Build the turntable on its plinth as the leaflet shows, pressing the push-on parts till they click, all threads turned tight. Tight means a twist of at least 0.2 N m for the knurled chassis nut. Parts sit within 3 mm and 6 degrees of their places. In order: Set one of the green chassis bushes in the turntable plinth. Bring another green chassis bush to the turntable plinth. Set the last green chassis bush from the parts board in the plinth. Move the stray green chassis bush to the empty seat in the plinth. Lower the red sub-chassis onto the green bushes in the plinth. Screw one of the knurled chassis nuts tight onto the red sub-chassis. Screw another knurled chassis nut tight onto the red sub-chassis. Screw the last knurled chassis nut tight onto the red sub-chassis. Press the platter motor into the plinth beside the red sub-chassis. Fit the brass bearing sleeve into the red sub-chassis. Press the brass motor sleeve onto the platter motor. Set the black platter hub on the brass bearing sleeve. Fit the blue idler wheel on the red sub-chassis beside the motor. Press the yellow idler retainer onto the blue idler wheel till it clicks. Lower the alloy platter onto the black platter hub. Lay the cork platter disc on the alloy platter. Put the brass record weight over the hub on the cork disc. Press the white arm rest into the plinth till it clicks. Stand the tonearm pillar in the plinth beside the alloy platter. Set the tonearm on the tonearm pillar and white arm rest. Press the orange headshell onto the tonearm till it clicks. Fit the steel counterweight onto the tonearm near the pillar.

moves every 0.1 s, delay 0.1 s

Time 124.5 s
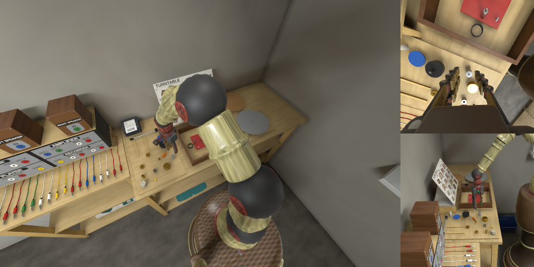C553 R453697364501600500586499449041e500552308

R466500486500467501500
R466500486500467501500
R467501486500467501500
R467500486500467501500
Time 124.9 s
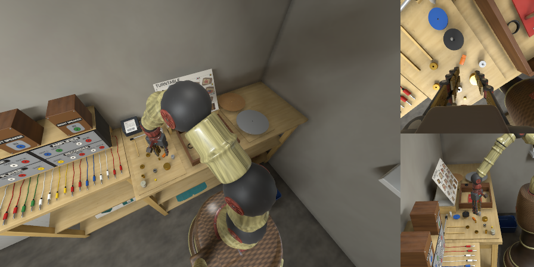C553 R437697358501600501600499497041e493555306

R467500485499467501500
R467500486499466501500
R469502487500466501500
R472502488500467501500
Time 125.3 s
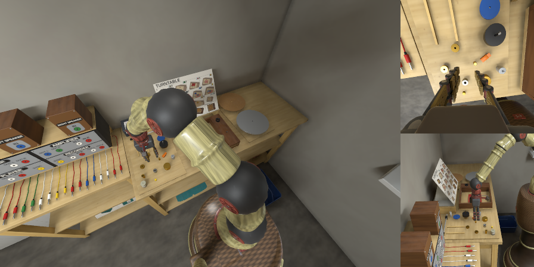C553 R423699351501600500589499547041e485558305

R475503489500467501500
R477505490500468501500
R478510489500476500500
R478514490500485500500
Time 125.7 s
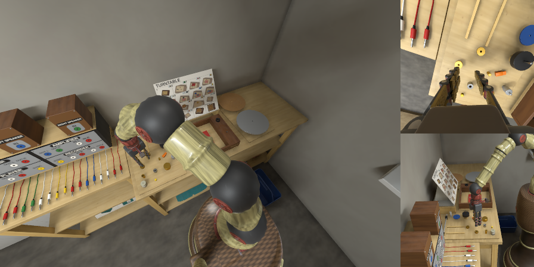C553 R412702347501600501560499580041e478563304

R485516493499493501500
R494514497
R500509498500500501500
R501504499
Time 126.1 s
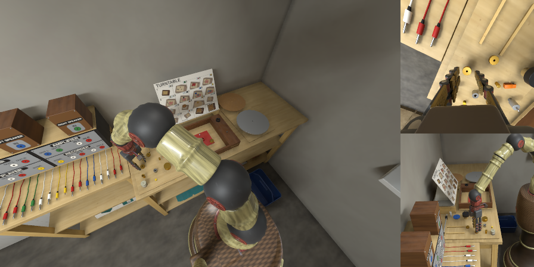C553 R408708345500600500554500584041e474568305

R501501499
R501501499
hold
hold
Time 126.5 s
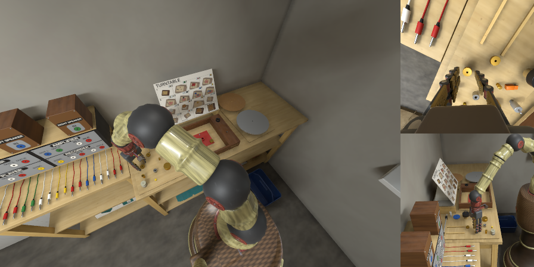C553 R407710345500600500554500584041e473568305

hold
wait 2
R502498500
R503497500
hold
